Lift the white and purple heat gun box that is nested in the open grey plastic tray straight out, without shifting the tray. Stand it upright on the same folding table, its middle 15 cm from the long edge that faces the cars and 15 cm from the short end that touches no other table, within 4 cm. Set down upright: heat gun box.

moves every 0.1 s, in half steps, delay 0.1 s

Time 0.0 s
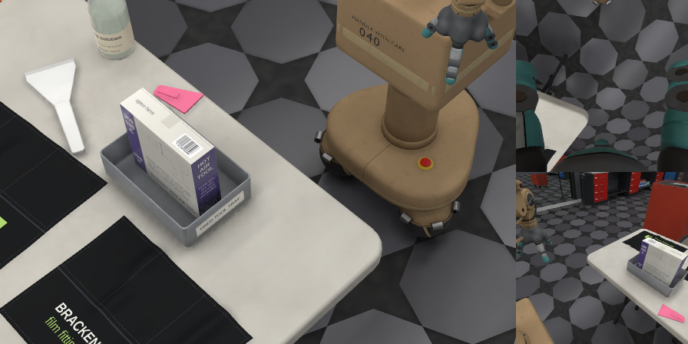C554 R587832571500600500569500428133t500420620i570540620m430540620e585727662

hold
R487500498500502500500t500504500i497498500m503498500
R470498494500504500500t500505500i496498500m504498500
R448498488499506502500t500505500i496498500m504498500
R428498484499508502500t500504499i497498499m503498499
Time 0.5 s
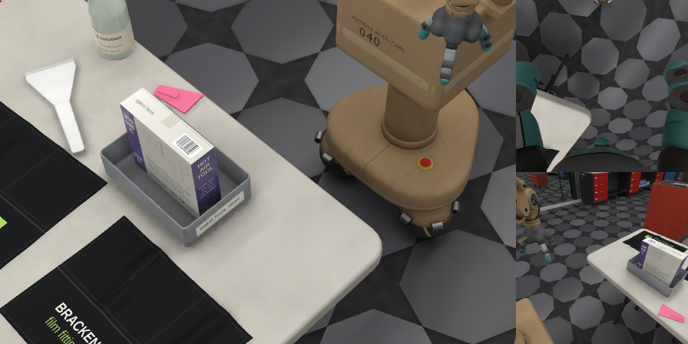C554 R582832570500600500568500427131t500424620i566538620m434538620e585727662

R412498482497510500500t500502500i499499500m501499500
R402498480497510500500t500508502i490494503m510494503
R396498478499510502500t500501500i499500500m501500500
R394498477498510503500t500504501i495497501m505497501
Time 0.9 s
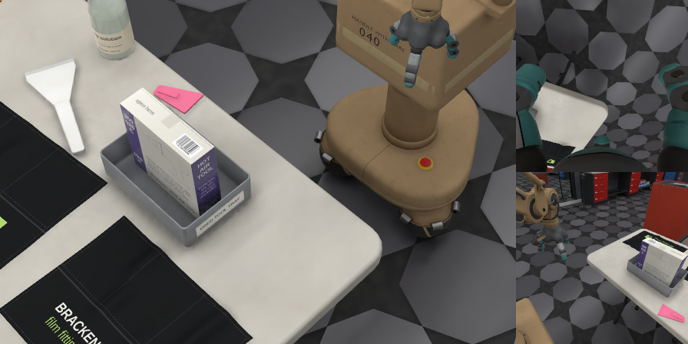C554 R563832566500600498563499422119t500430621i561535621m439535621e583727658

R394498477498510503500t500510501i487492501m513492501
R396498478498508503500t500498499i502501498m498501498
R395498475498508503500
R395498475499510502500i508505498m492505498
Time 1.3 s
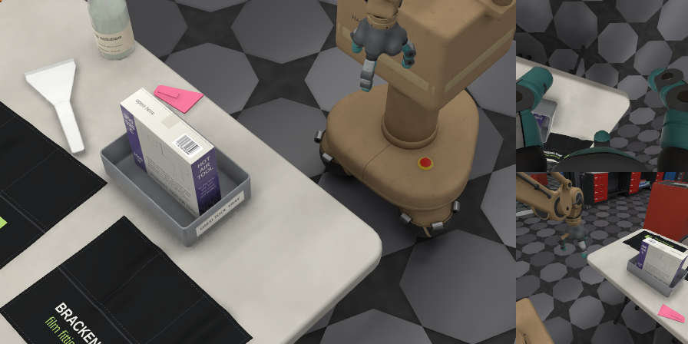C554 R541831561499600497558498418110t500433621i556532621m444532621e579728650

R394498477499510502500
R394498477498510503500
R396498478498510503500
R397498476499508504500
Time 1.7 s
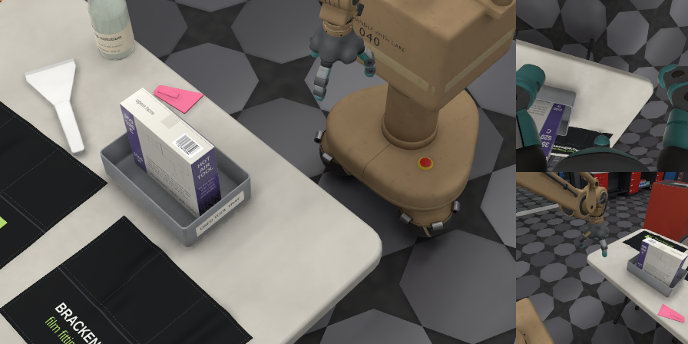C554 R521831557498600496553498415122t500428620i562536620m438536620e571731641

R395498475499508502500
R395498475499510502500
R394498477498510503500
R396500478498510503500
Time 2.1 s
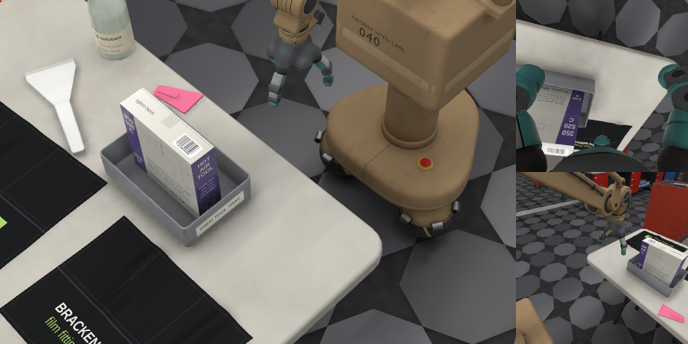C554 R497831551497600496546498411123t500428620i562536620m438536620e560736633

R396500478498510503500
R394498477498508503500
R395498475498508503500
R397498476499510502500
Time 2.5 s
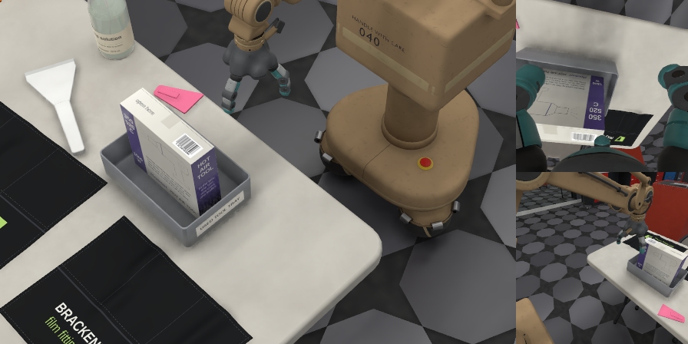C554 R474831547496600495540497409123t500428620i562536620m438536620e549744626

R397498476499510502500
R397500476496510502500
R400502479496510502500
R409506480498510503500
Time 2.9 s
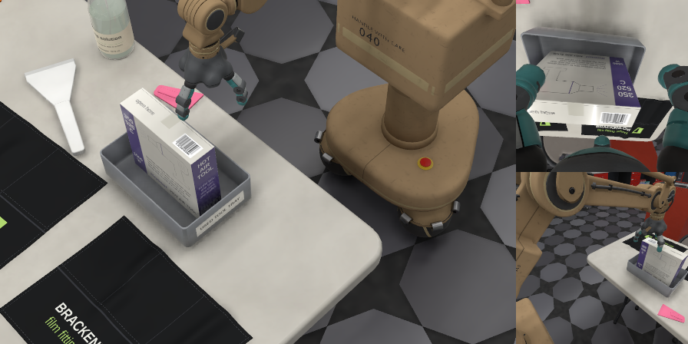C554 R452831542495600494534496406123t500428620i562536620m438536620e535757619

R422512482498508503500
R437516485498508503500
R454516489498510503500
R471516492499510502500
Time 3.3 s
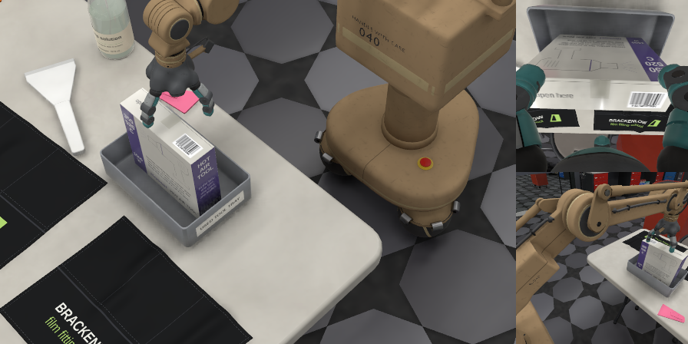C554 R436833539494600493528495404123t500428620i562536620m438536620e524773613

R486512495499506502500
hold
hold
hold
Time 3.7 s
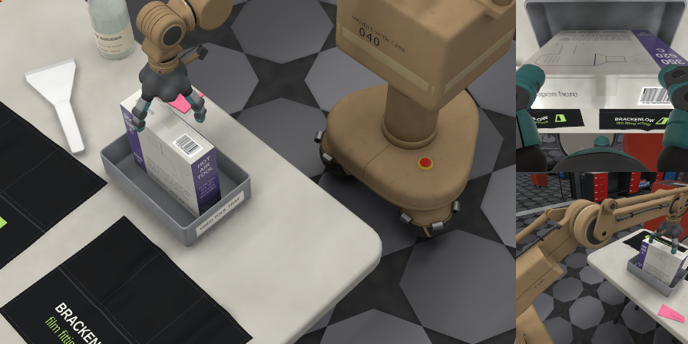C554 R434835538493599493524495403123t500428620i562536620m438536620e521779612

R500498500
R500502500
R501516498
R502532497
R502546497
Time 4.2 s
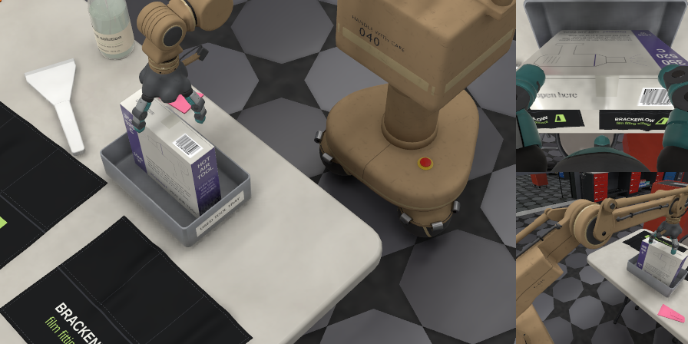C554 R434837538492599493524495403123t500428620i562536620m438536620e521779612

R501552498
R500550500
R500542500
R502530501
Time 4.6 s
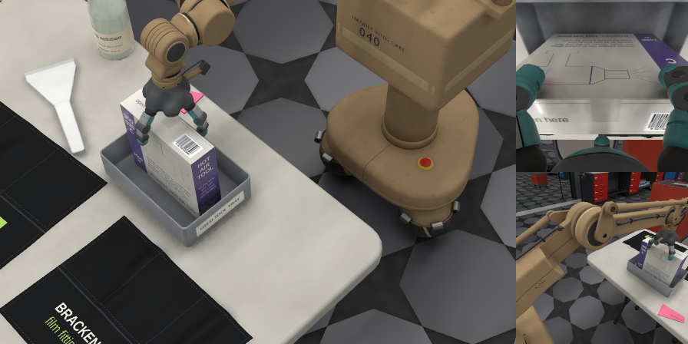C554 R434846537492599493524495403123t500428620i562536620m438536620e521781611

R502518501
R502508501
hold
hold
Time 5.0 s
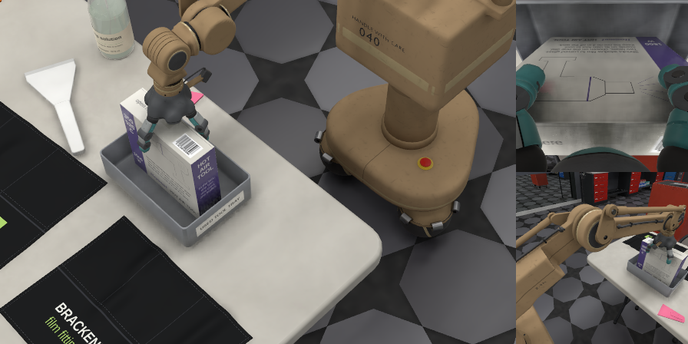C554 R434852538492599493524495403123t500428620i562536620m438536620e520782611

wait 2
Rt500502500i499499500m501499500
Rt500506500i496498500m504498500
Rt500509500i493496500m507496500
Rt500511500i491495500m509495500
Rt500511500i490494500m510494500
Rt500511500i490494500m510494500
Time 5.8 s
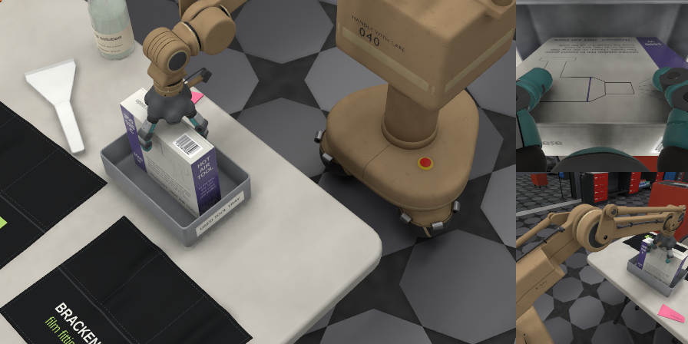C554 R434852538492599493524495403108t500437620i556532620m444532620e520782611

Rt500505500i490494500m510494500
Rt500505500i496498500m504498500
Rt500505500i496498500m499501500
Ri496498500
hold
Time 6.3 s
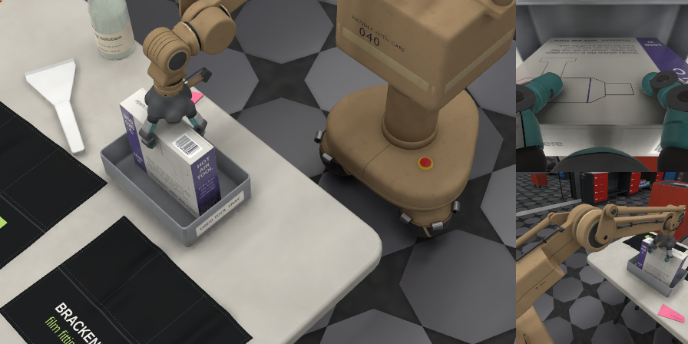C554 R434852538492599493524495403089t500446620i548527620m451528620e520782611

Rt500505499i493496499m508496499
Rt500516496i480489494m522487495
Rt500525492i470483487m533481488
Rt500521493i473484488
Rt500511497i483490494m526485493
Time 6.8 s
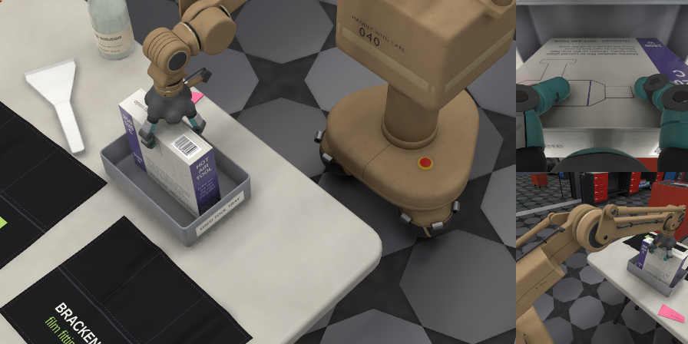C554 R434852538493599493524495403077t500455618i540523618m451528619e520783611

Rt500503500i491495498m520488497
Rt500498501i497498499m515491498
Rt500496501i501500500m512493499
R498498499t500494502i504502501m508495500
R498490499t500494501i505503501m507496500
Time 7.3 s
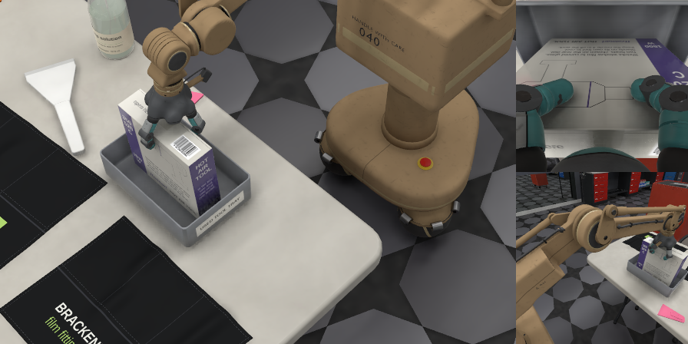C554 R434852538493600493524495403077t500456618i538522619m449529620e520783611

R500478500t500495501i505503501m505497500
R502460501t500497500i504502500m504498500
R500446503t500501500i499499500m507496500
R499434502t500506499i492496499m512493499
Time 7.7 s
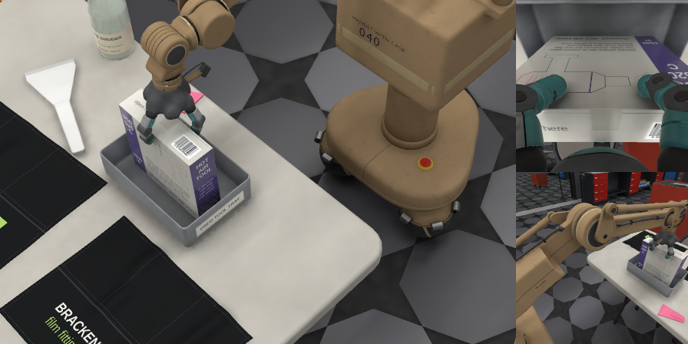C554 R434846538493600493524495403086t500449620i545526620m450529620e521782611

R500428500t500512497i484491496m519489496
R500430500t500516496i480489493m521488493
R500442500t500495501i505503501m496502501
R500460500
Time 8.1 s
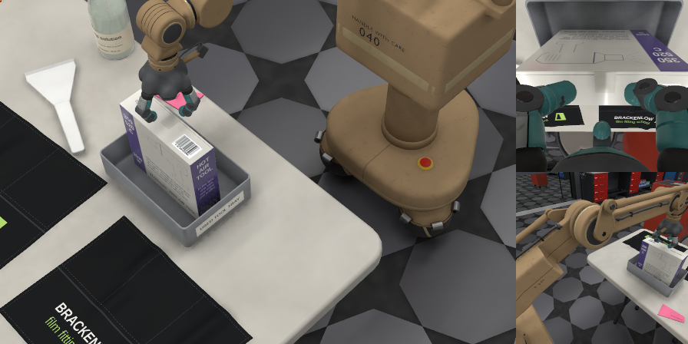C554 R434832538493599493524495403052t500462617i530517616m469518616e521780611

R502480501
Ri507504501
hold
Rt500499500i503501500m498501500
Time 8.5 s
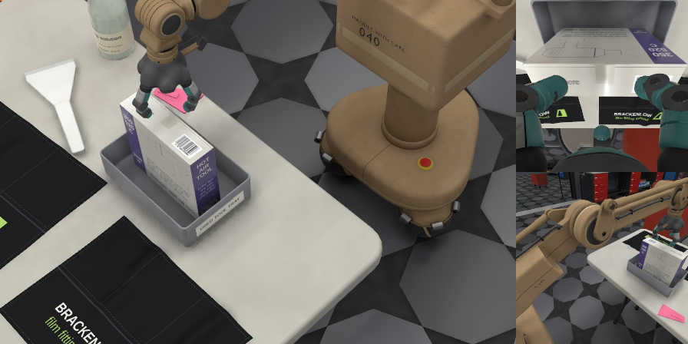C554 R434828538492599493524495403078t500450619i543525620m457525620e521780611

R500502500t500495500i505503500m496502500
R502504501t500492500i507504500m493504500
R502504501t500490500i509505500m491505500
R503506500t500489500i510506500m490506500
R501508498t500489500i511506500m489506500
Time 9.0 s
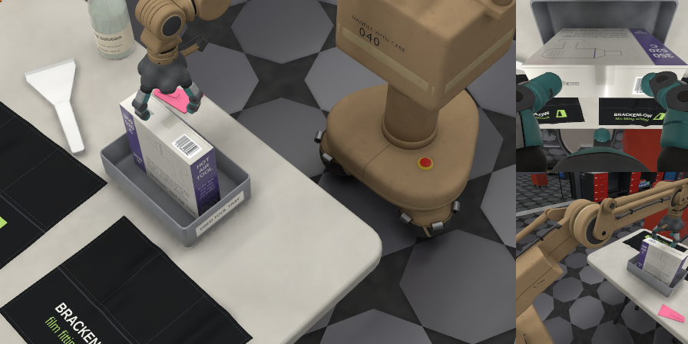C554 R434829538492599493524495403089t500444620i547527620m453527620e522779612

R501508498501500498500t500489500i511506500m489506500
R502508501t500492500m492504499
R502510501
R503512500
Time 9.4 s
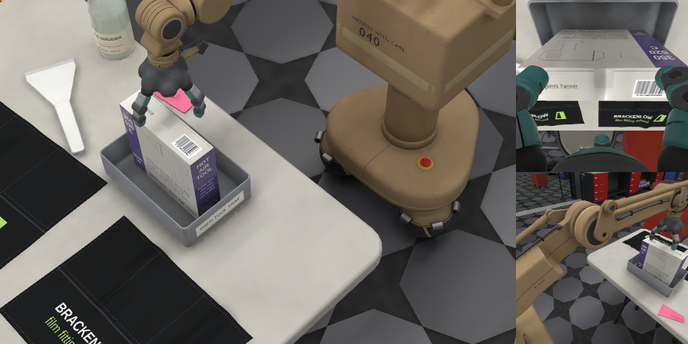C554 R434831537493600494524495403119t500430620i561535620m439535620e521780611

R503516500
R503518500
R502520501501500498500
R502524501
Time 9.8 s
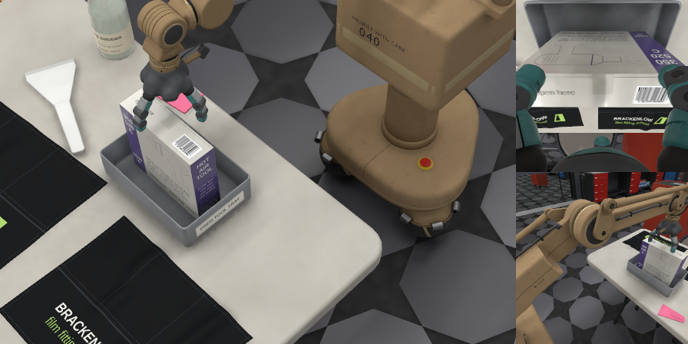C554 R435834537493600494524495403123t500428620i562536620m438536619e522779611

R500528500
R500532500
R500536500
R500540500
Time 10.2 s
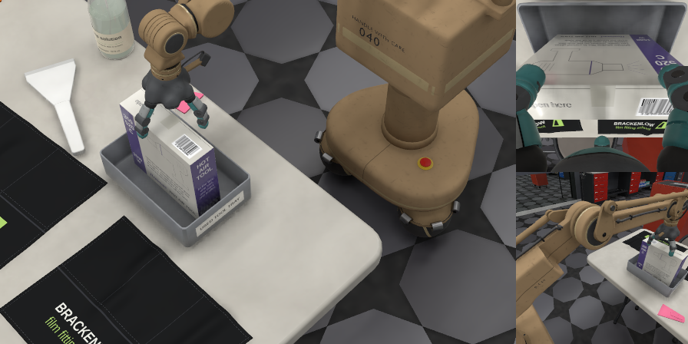C554 R435840537494600494524496403123t500428620i562536620m438536619e521781611

R500538500
R500534500
R502528501
R502520501
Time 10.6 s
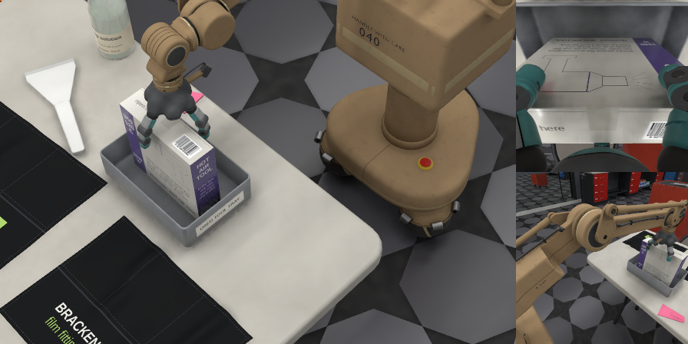C554 R435849537494600494524496403123t500428620i562536620m438536619e521783610

R500510500
R500504500
hold
hold
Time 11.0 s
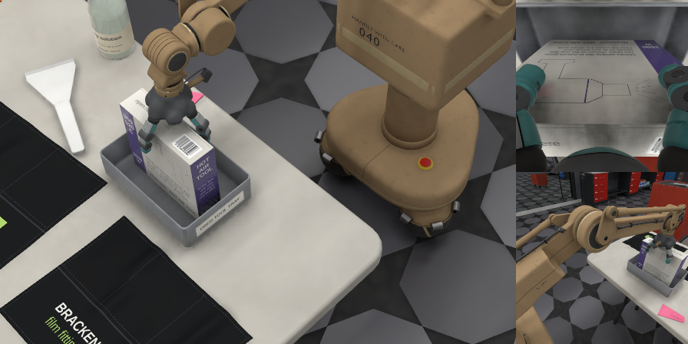C554 R435852537494600494524496403123t500428620i562536620m438536619e520783610

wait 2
Rt500502500i499499499m503498500
Rt500506500i496498499m506497500
Rt500509500i493496500m508495500
Rt500511500i491495500m509495500
Rt500511500i490494500m510494500
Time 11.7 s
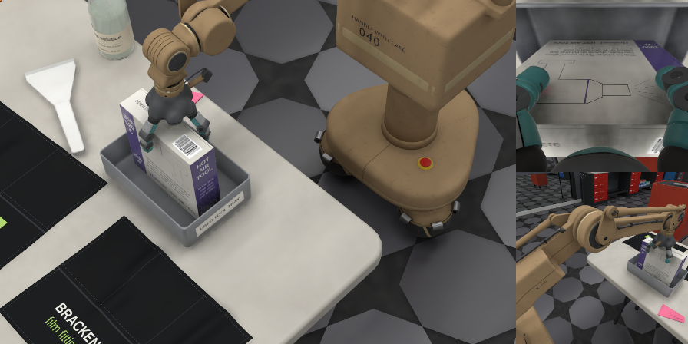C554 R435852537494600494524496403113t500433620i559534620m442533619e520783610

Rt500511500i490494500m510494500
Rt500511500i490494500m511494500
Rt500512500i490494500m499500500
Rt500512500
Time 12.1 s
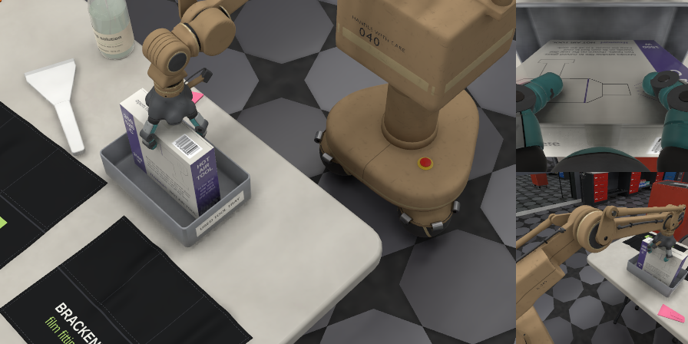C554 R435852537494600494524496403091t500445620i549528620m451528619e520783610

Rt500507498i491495498m512493498
Rt500514495i480488493m527484493
Rt500522490i471483485m538478485
hold
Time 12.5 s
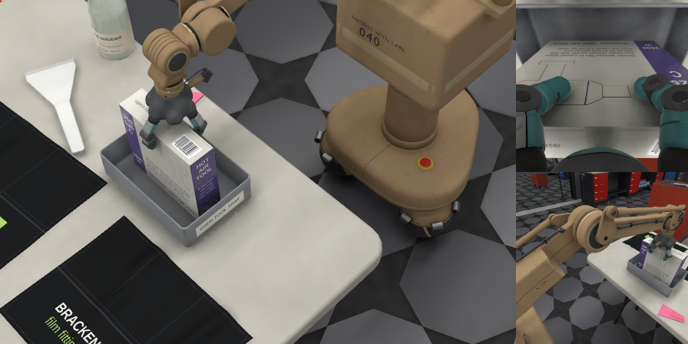C554 R435852537494600494524496403079t500454619i540523619m451529619e520783610

Rt500517493i476486487
Rt500513495
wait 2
R500492500
R500484500
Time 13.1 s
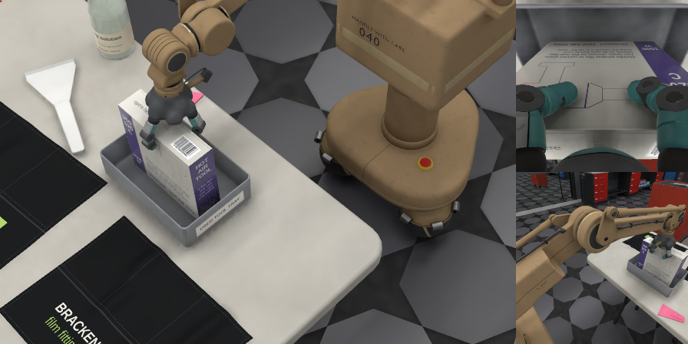C554 R435852537494600494524496403071t500461617i535520618m449529619e520784610

R502472501
R503456502
R502442501
R502426501
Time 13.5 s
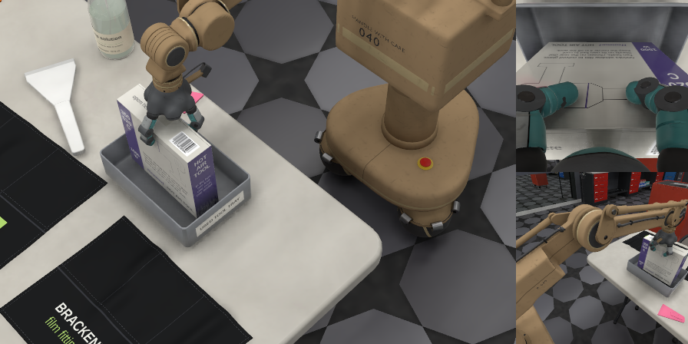C554 R435846537494600494524496403070t500462617i533519618m449530619e521783610

R500422503
R502426504
R502440501
R502452501
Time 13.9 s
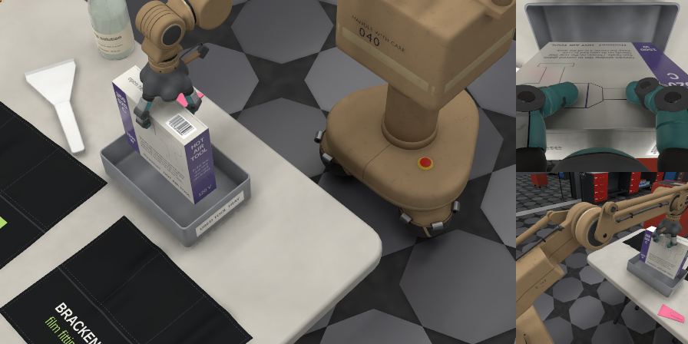C554 R435834537494600495524496403070t500462617i533519618m449530619e521781611

R502466501
R502474501
R502484501
hold
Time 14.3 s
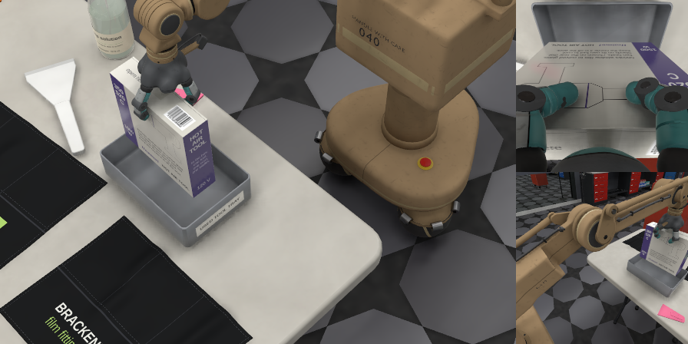C554 R435827537494600494524496403070t500462617i533519618m449530619e521782610

hold
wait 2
R503490502
R503490502498500503500
hold
